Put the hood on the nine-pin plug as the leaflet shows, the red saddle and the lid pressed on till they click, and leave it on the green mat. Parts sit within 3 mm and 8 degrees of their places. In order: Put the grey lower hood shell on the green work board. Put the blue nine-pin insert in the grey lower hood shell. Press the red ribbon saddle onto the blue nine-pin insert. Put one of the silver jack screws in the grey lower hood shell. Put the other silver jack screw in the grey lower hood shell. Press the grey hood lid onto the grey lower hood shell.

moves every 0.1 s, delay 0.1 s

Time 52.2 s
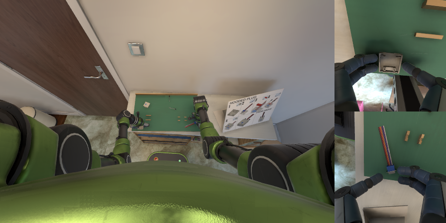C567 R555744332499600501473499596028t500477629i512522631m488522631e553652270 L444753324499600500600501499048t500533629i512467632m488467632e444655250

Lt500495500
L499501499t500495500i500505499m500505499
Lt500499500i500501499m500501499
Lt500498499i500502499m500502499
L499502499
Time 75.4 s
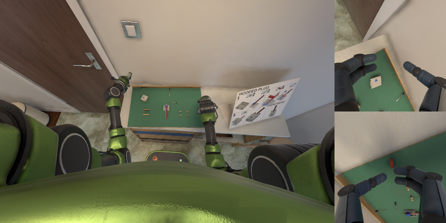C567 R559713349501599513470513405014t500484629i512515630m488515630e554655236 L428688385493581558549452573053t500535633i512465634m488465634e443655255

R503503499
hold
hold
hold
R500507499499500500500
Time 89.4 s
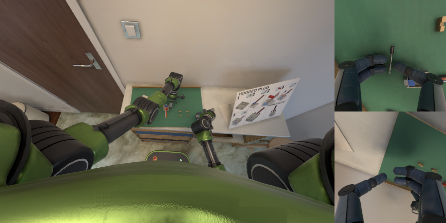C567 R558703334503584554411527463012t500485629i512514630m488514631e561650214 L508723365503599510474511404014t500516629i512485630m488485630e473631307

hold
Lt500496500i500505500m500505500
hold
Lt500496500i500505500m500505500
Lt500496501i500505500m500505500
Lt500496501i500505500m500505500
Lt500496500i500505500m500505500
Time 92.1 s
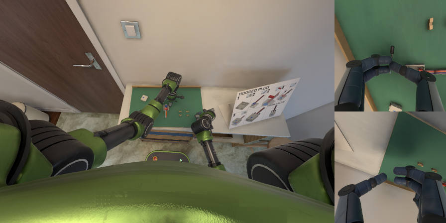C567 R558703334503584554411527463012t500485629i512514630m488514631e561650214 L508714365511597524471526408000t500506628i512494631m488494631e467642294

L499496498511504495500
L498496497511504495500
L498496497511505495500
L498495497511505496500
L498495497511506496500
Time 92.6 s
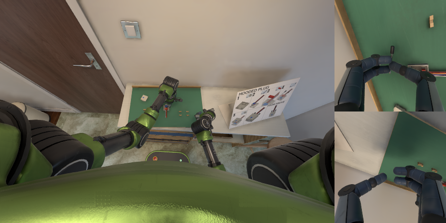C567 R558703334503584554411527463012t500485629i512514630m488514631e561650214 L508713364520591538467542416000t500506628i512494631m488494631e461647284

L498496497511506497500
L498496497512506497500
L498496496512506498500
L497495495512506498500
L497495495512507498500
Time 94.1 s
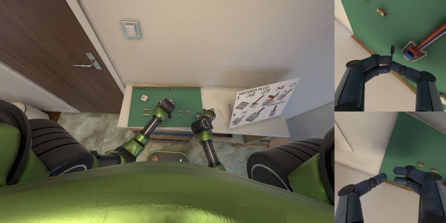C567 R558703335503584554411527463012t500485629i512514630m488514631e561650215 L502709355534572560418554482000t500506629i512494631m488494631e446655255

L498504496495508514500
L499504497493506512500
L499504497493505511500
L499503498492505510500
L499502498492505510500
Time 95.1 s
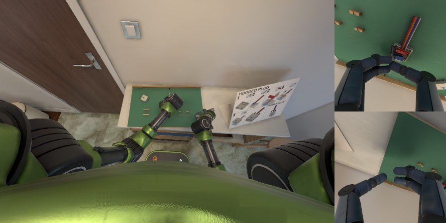C567 R558703334503584554411527463012t500485629i512514630m488514631e561650215 L501713353516591538403521492000t500506629i512494631m488494631e454653265

L500502499491503508500
L500502499491503508500
L500502500491503508500
L500502500491503508500
L500502500491503507500
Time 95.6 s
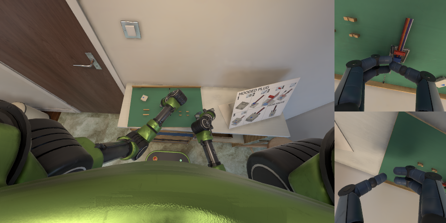C567 R558703334503584554411527463012t500485629i512514630m488514631e561650215 L500714352506597525400507494000t500506629i512494631m488494631e460651272

L500502499491503507500
L500502499491502507500
L500502500492502508500
L500502500491502508500
L500502500492502507500
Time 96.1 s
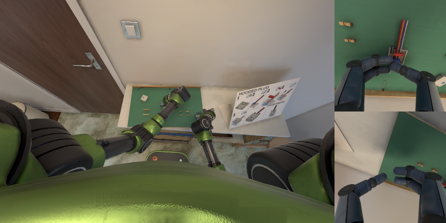C567 R558703334503584554411527463012t500485629i512514630m488514631e561650214 L500715352495599511400496498000t500506629i512494631m488494631e466648279

L500502500493501505500
L500502500494501504500
L500501500496501503500
hold
hold
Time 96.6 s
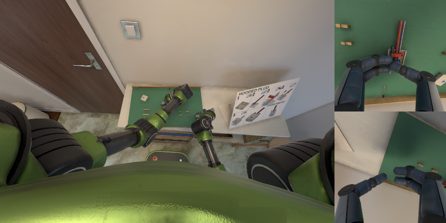C567 R558703334503584554411527463012t500485629i512514630m488514631e561650214 L500716352488599502401488500000t500506629i512494631m488494631e471644285

L499499499
hold
hold
hold
Lt500496498m500504498
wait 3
L498504499499500500500
L498508499
L499510499
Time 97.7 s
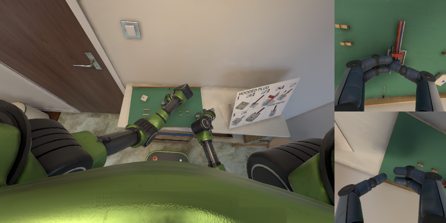C567 R558703334503584554411527463012t500485629i512514630m488514631e561650214 L500717352488599502401488501000t500506629i512494631m488494631e471644286

L500510499
L500507499
L500505499
hold
L499501499
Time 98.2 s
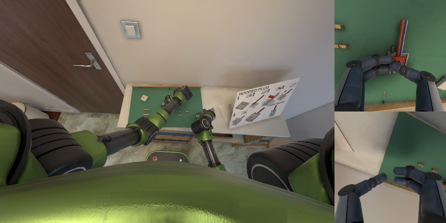C567 R558703334503584554411527463012t500485629i512514630m488514631e561650214 L500721352488599501401488501000t500506629i512494631m488494631e472643287

hold
hold
Lt500498499i500502500m500502499
L499499499t500501500i500501500m500501500
L499498499t500502500i500498500m500498500
R500499500 L499497499t500503500i500497500m500497500
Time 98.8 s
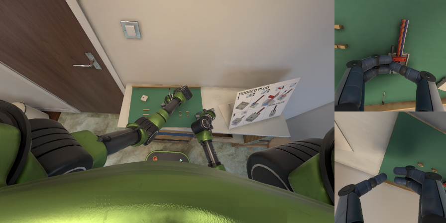C567 R558703334503584554411527463012t500485629i512514630m488514631e561650214 L500721352488599501401488501000t500507629i512495631m488494631e472643287

R500494503 L499495499t500507500i500492500m500492500
R500489507 L499494499t500507501i500492500m500493500
R500483510 L500490500
R500479512 L500486500501501499500t500503501m500497500
R500476512 L499483499509502493500t500502500
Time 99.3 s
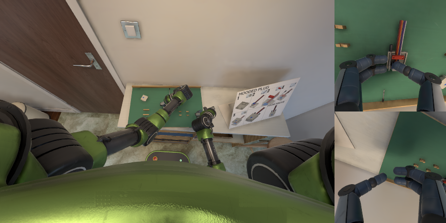C567 R559699337503584554411527463012t500485629i512514630m488514631e560650216 L500718352488599501401488501011t500514629i512486631m488486631e472644286

R500476512 L497481499519504485500
R501475511 L495475500531506478500
R500475511 L494467504539509474500
R500475511 L493453513537514479500
R500476512 L493442526530518489500
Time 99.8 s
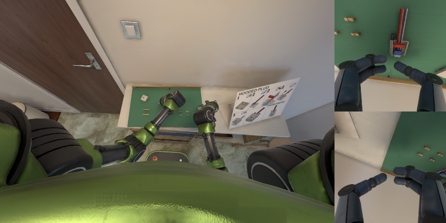C567 R559689342503584554411527463012t500485629i512514630m488514631e559652221 L500708354515592536401512510014t500516629i512485631m488485631e457653268

R501477514501500500500 L494435539519519502500
R502478514 L494437546511518510500
R502481512501500500500 L495446543507514511500
R502484509 L495458534506509508500
R500490505501500499500 L496473520505505504500
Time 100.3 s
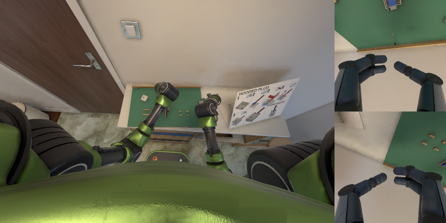C567 R560680348503584554411527463012t500485629i512514630m488514631e557653227 L497683371523583551407504537014t500516629i512485631m488485631e453654264

hold
hold
hold
hold
hold
hold
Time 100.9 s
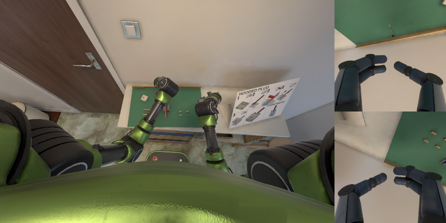C567 R560678349503584555411528463012t500485629i512514630m488514631e557654229 L497678375523581553408500539014t500516629i512485631m488485631e454653268

hold
R500503499e500504500 L499503499e500504500
R500510499e500511500 L499510499e500511500
R500519499e500519500 L499519499e500519500
R500527499e500524499 L500527499e500524499
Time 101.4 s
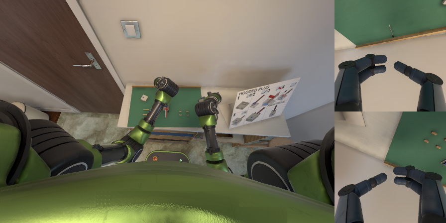C567 R560678349503584555411528463012t500485629i512514630m488514631e557654229 L497678375523581554408500539014t500516629i512485631m488485631e454653268

R500531499e500526499 L500531499e499526499
R499529499e500526499 L500529499e500526499
R499527499e500526499 L500527499e500526499
R499524499e500526500 L499524499e500526500
R500525499e500526500 L499525499e500526500
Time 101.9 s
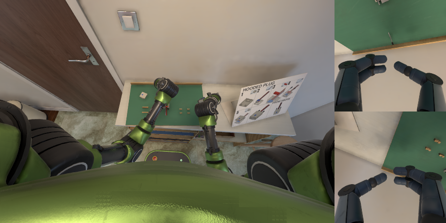C567 R560680349503584555411528463012t500485629i512514630m488514631e557654228 L497680375523581553408500539014t500516629i512485631m488485631e454653267

R500524499e500526500 L499524499e500526500
R500523499e500526500 L500523499e500526501
R499517499e500525501 L500517499e501524501
L500509499
hold
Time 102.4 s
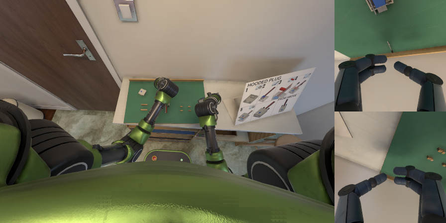C567 R560679349503584555411528463012t500485629i512514630m488514631e557654228 L497679375523581553408500539014t500516629i512485631m488485631e454653267

hold
R500500499
hold
hold
L501501502500499499500
L506505514500493495500
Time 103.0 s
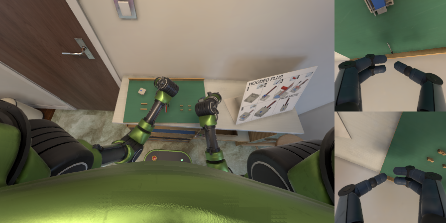C567 R560678349503584555411528463012t500485629i512514630m488514631e557654228 L497678375523581553408500539014t500516629i512485631m488485631e454653268

L512511527497486490500
L515520533487480490500
L514525532475478493500
L510523523464483500500
L506516514459489505500
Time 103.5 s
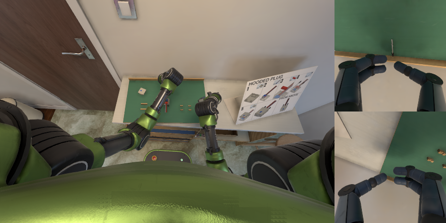C567 R560678349504584555411528463012t500485629i512514630m488514631e557654229 L502686386520588543402515515014t500516629i512485631m488485631e462648282

L502509506462495507500
L501504501470498506500
L499502499481499504500
L499500498491500502500
hold
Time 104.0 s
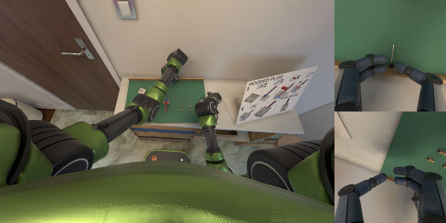C567 R560678349504584555411528463012t500485629i512514630m488514631e557654228 L503690387511599501401511502014t500516629i512485631m488485631e474629309

hold
hold
L499507500
L499515500
L499518500
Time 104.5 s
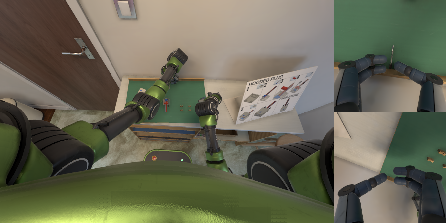C567 R560678349503584555411528463012t500485629i512514630m488514631e557654228 L503692387511599500401511502014t500516629i512485631m488485631e474627310

L499517499
L499512499
L500509499
L500505499
L500503499
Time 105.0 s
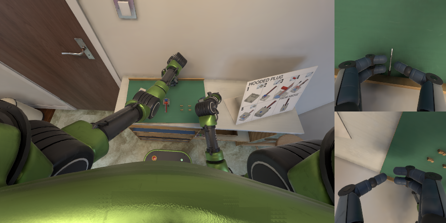C567 R560678349503584555411528463012t500485629i512514630m488514631e557654228 L502698387511599500401511502014t500516629i512485631m488485631e475626311

hold
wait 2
Lt500496501i500505500m500505500
hold
Lt500496501i500505500m500505500
Lt500496501i500505500m500505500
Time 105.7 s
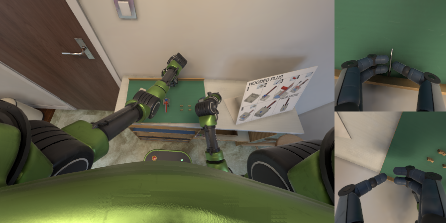C567 R560678349503584555411528463012t500485629i512514630m488514631e557654228 L502698388510599500401510502006t500512629i512489631m488489631e475626312

Lt500496501i500505500m500505500
Lt500496501i500505500m500505500
L499501499t500499500i500502499m500502499
Lt500498498i500503498m500503498
hold
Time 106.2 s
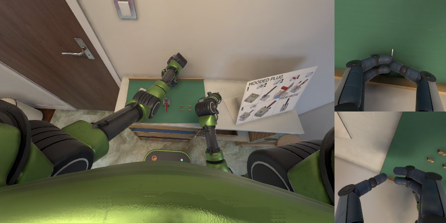C567 R560678349503584555411528463012t500485629i512514630m488514631e557654228 L502698388511599500401511502000t500507629i512494631m488494631e475626312

Lt500497498
Lm500503499
Lt500497499i500503498
L499499499
L499496499
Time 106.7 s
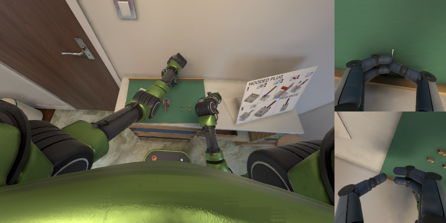C567 R560678349503584555411528463012t500485629i512514630m488514631e557654228 L502699388511599500401511502000t500506628i512494631m488494630e475626312

L500492499
L500483499
L500476499
L499479499501500500500i500504498m500504498
L499487498502499500500
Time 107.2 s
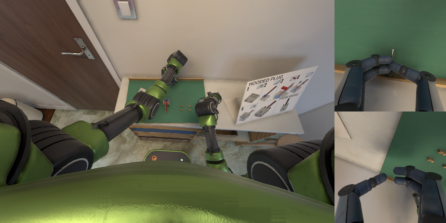C567 R560678349503584555411528463012t500485629i512514630m488514631e557654228 L503693388511599500401511502000t500506628i512494630m488495631e475627311

L499494498504497499500
L499495498506496498500
L499494498508494497500
L499494497509493496500
L499493496509492496500
